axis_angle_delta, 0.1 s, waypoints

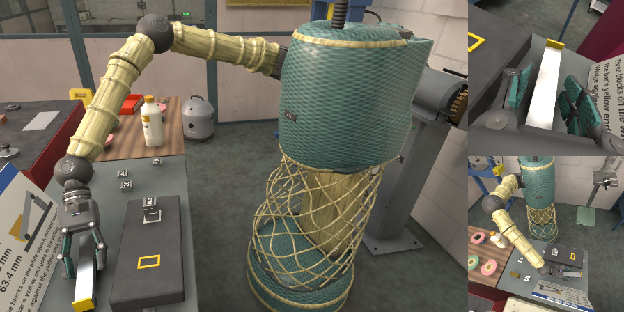R 915 175 41, 12 78 -62, 99 -15 0, 56. Camera 835 694 598, -43 -73 -53, -87 50 2

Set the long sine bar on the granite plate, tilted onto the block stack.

position: 0.0 0.0 0.1; rotation: 0.09 -0.31 -0.95 0.4; gripper: 1.6
